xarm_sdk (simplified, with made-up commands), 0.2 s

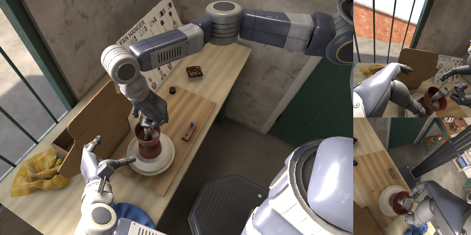R 478 92 309, 31 13 -94, -86 -38 -34, 47, tips 15 16 125, 23 78 126, 6 77 125, -10 40 66, -22 39 60. L 499 226 303, 1 -82 -57, -100 -1 0, 96, tips 15 12 123, 24 -105 124, 6 -106 126, -10 -40 66, -22 -39 60. Base. Camera 229 390 910, 24 -48 -84, -87 -48 3
right.set_servo_cartesian([477.8, 92.1, 308.6, -160.1, -0.1, -66.3])
right.set_gripper_position(412)
right.move_thumb(15.2, 15.9, 124.6)
right.move_index(23.4, 77.7, 125.5)
right.move_middle(6.3, 77.0, 125.2)
right.move_ring(-10.1, 40.1, 65.9)
right.move_little(-21.6, 38.7, 59.8)
left.set_servo_cartesian([499.0, 226.3, 302.6, -180.0, -55.1, -89.5])
left.set_gripper_position(850)
left.move_thumb(14.9, 12.0, 123.1)
left.move_index(24.1, -105.5, 124.3)
left.move_middle(5.8, -106.3, 125.7)
left.move_ring(-10.1, -40.0, 66.0)
left.move_little(-21.6, -39.3, 59.9)
base.move(0.0, 0.0, 0.0)

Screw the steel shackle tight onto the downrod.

right.set_servo_cartesian([477.8, 92.2, 308.5, -160.1, -0.1, -66.4])
right.set_gripper_position(337)
right.move_thumb(15.2, 20.9, 124.6)
right.move_index(23.4, 72.8, 125.5)
right.move_middle(6.3, 72.1, 125.2)
right.move_ring(-10.1, 40.0, 65.7)
right.move_little(-21.4, 38.7, 59.7)
left.set_servo_cartesian([499.0, 226.5, 302.5, -180.0, -55.1, -89.5])
left.move_thumb(14.9, 11.5, 123.3)
left.move_index(24.1, -105.6, 124.8)
left.move_middle(5.8, -105.9, 125.8)
left.move_ring(-10.2, -40.3, 65.4)
left.move_little(-21.4, -39.0, 59.4)
